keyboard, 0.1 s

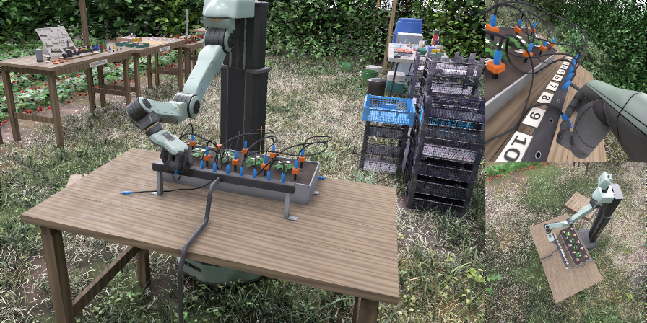R -214 624 1400, 5 100 -2, 93 -6 -37, 0, tips 24 42 128, 25 66 130, 8 54 75, -13 52 67. Base. Camera 1507, 1 38 93, 100 -3 0

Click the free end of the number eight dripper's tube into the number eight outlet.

> index 0 0 2
